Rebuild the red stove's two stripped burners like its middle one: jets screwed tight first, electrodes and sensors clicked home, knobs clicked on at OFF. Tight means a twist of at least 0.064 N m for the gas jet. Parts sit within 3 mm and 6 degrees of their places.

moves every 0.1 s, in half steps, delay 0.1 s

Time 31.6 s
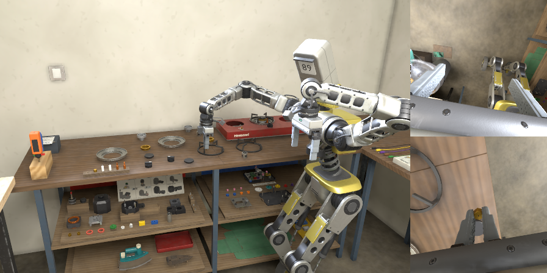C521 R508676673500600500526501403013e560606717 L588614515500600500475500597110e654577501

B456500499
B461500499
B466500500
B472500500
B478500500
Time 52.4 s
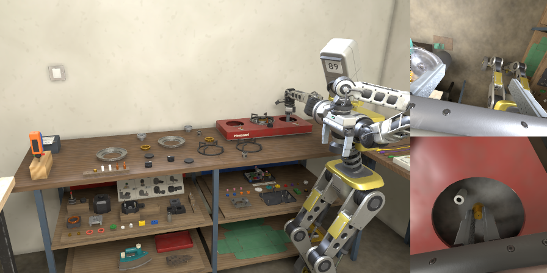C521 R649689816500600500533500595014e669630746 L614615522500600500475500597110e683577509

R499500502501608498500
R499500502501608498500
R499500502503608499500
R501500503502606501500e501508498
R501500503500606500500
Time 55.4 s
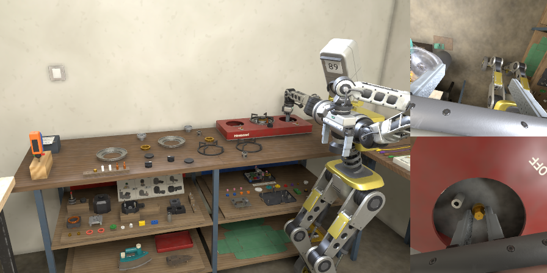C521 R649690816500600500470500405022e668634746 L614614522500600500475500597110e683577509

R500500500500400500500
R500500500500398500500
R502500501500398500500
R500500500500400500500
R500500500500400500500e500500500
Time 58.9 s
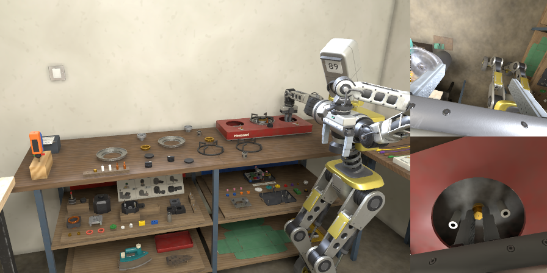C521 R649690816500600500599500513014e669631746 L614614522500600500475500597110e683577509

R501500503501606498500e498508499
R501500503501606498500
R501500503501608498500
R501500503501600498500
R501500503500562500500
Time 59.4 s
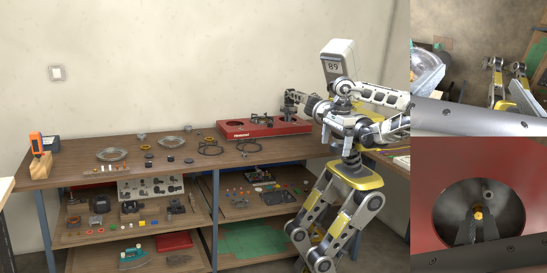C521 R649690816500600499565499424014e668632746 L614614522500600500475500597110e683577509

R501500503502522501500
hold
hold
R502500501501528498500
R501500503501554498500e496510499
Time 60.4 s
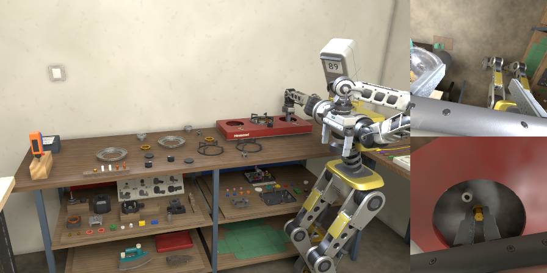C521 R649690816500600499506499400016e667634746 L614614522500600500475500597110e683577509

hold
R497500501502500501510
R497500501502500501508
hold
hold
R500484500
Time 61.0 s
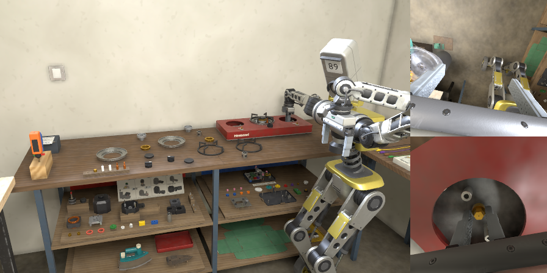C521 R649690816500600500505500400024e668634746 L614614522500600500475500597110e683577509

R500456500
R500432500
R500418500
R500418500
R500424500
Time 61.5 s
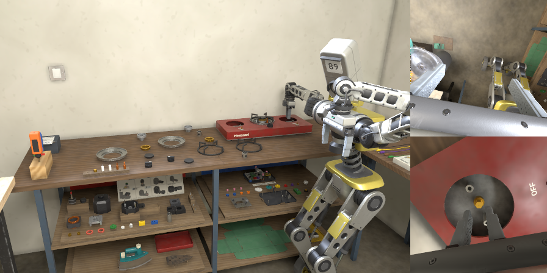C521 R649676816500600500505500400024e669627747 L614614522500600500475500597110e683577509

R500446500
R500476500
R500496500
hold
hold
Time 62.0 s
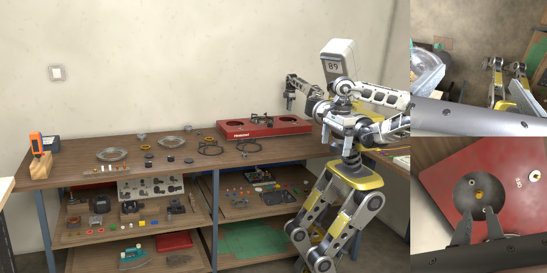C521 R649665816500600500506500400024e669621747 L614614522500600500475500597110e683577509

B502500500
B507500500
B514500500
B522500500
B529500501
B536500501
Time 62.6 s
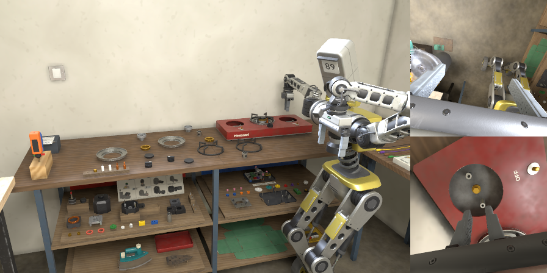C521 R644665814500600500505500400024e663621746 L609614521500600500475500597110e678577508

B542500501
B548500501
B553500501
B558500501
B562500501
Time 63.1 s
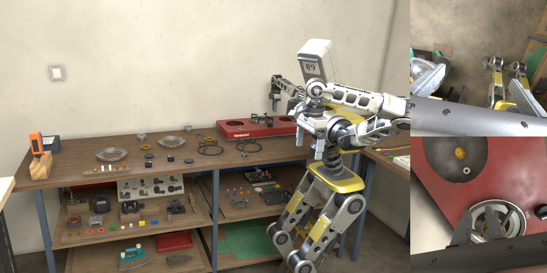C521 R620665808500600500506500400024e640621740 L586614515500600500474500597110e655577502

B565500501
B567500501
B570500501
B571500502
B572500502
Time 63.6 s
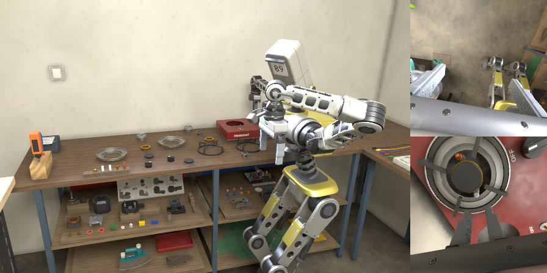C521 R584665799500600500506500400024e604621731 L552614505500600500474500597110e621577493

B571500501
B570500501
B568501501
B565501501
B562500501
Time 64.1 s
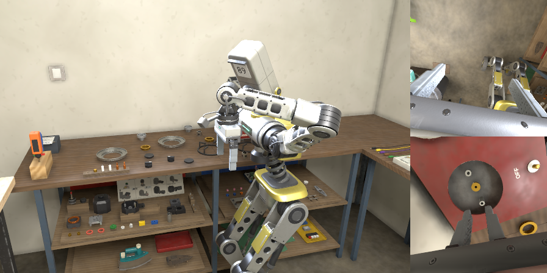C521 R546665789500600500507500400024e566621721 L515614495500600500474500596110e584577483

B558500502
B553500501
B548500501
B542500501
B536500501
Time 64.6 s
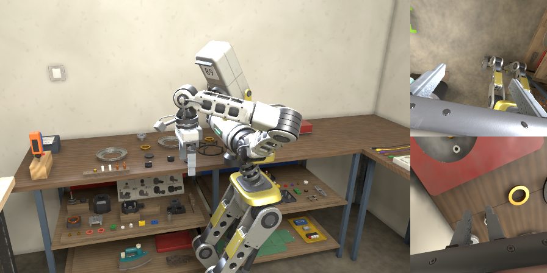C521 R515665781500600500507500400024e536621713 L486615487500600500473500596110e555577475

B529500500
B522500500
B515500500
B507500500
hold
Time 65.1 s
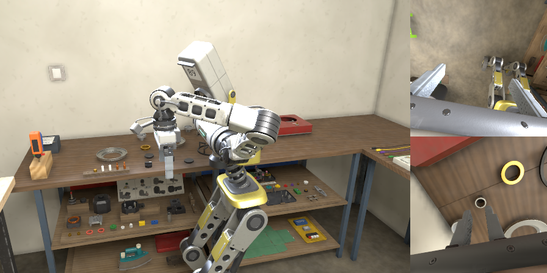C521 R500665777500600500507500400024e522621709 L471615483500600500473500596110e541577471

hold
hold
hold
hold
hold
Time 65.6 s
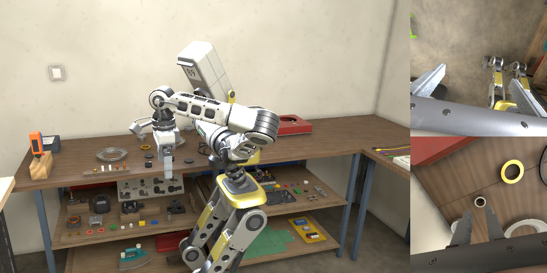C521 R500665777500600500507500400024e521621709 L471614483500600500473500596110e540577471

R482500480500492500500
R462502459500482500504
R446504441500472500500
R434504430500468500500
R427502426500466500500e524498490
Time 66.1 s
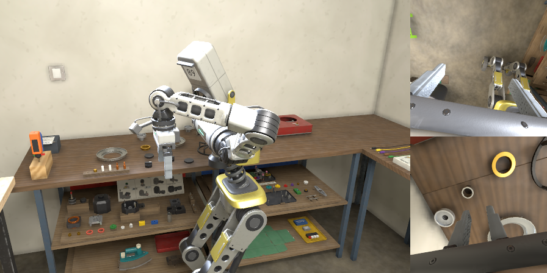C521 R491665768500600501523501403028e527624707 L471614483500600500473500596110e540577471

R425504422497464501500e513490495
R425504422497464501500e507482497
R427504423499464502500
R427504423499464502500
R427506423500464500500
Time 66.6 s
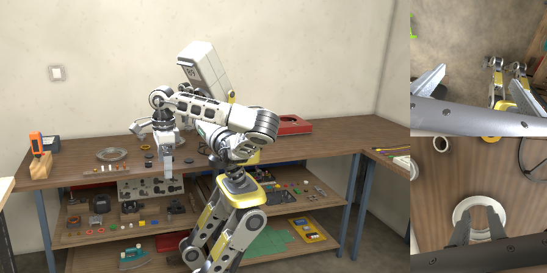C521 R471666747500600500554500416028e530622706 L471614483500600500473500596110e540576471

R426506424500464500500e473504511
R427506423497464501500e464506514
R425506422497464501500e458502515
R427506423500466500500e451502515
R426506424500466500500
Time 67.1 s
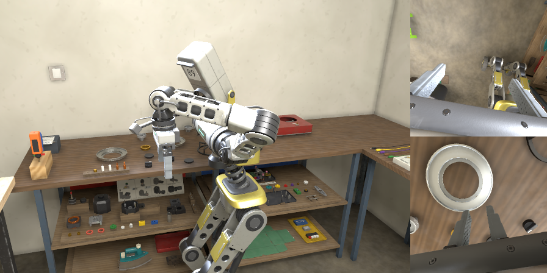C521 R451668725500600500579500438028e522622709 L471614483500600500473500596110e540577471

R427508426499464502500
R429510424500464500500
R427508423500464500500e428500509
R427510423500464500500
R429510424499466502500
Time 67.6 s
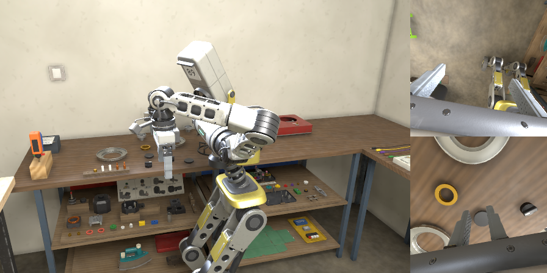C521 R431670705500600500595500468028e505621712 L471615483500600500473500596110e540577471

R429510424497466501500
R427510423500464500500
R427512423500464500500
R427510426499466502500
R427510426499466502500
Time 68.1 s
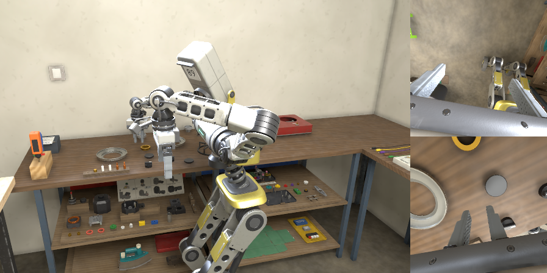C521 R411673684500600500600500501028e481620710 L471614483500600500473500596110e540577471

R429512424500464500500
R427512423500464500500
R427510423499466502500e416496449 Le500500500
R429510424499466502500e420494443
R427510426501464503500
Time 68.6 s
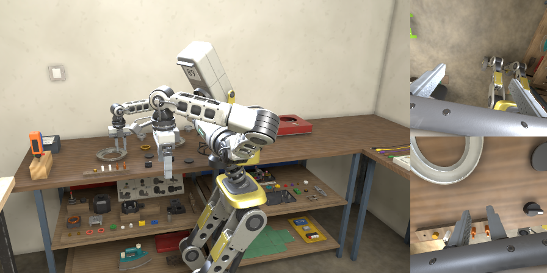C521 R391676663501600500594500534028e457620699 L471614483500600500473500596110e540577471

R429512424502464501500
R429512424500466500500
R431514428500468500500
R436518434499470502500
R450516449499476502500
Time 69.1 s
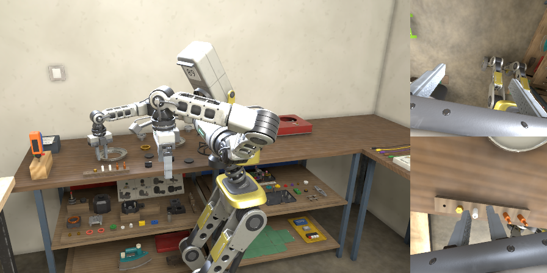C521 R372680643501600500578499562028e437621679 L471614483500600500473500596110e540577471

R466514465501482503500
R483508483
R493502495
R499500502500500500500
hold
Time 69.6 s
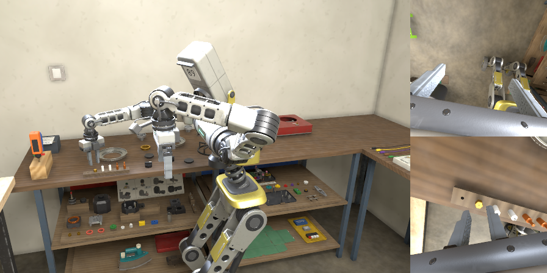C521 R366682636500600500571500570028e431623667 L471614483500600500473500596110e540577471

hold
R500524500
R502548501500498500500
R502552501
R500538500
R501520498
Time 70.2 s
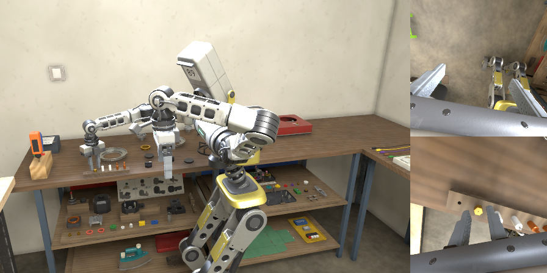C521 R366690636500600500570500571028e431626666 L471614483500600500473500596110e540577471

R500506500
hold
R500500500500500500473
hold
hold
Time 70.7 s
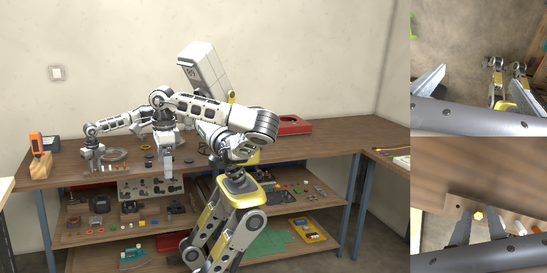C521 R366693636500600500570500571014e431627666 L471614483500600500473500596110e540577471

hold
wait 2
R500468500
R500436500
R500420500
R500426500
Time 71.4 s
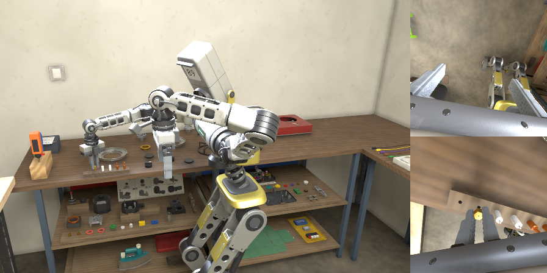C521 R366686636500600500570500571013e431624667 L471614483500600500473500596110e540577471

R500454500
hold
hold
hold
hold
B499500500
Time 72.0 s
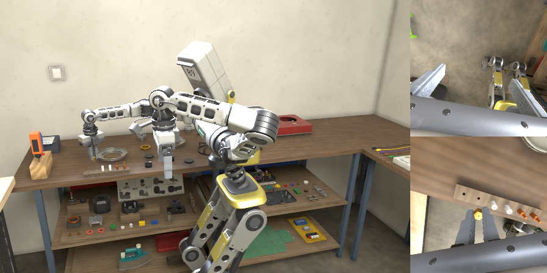C521 R366676636500600500570500571013e431620667 L471614483500600500473500596110e540577471

B492500500
B481500500
B467500499
B455500499
B446500499
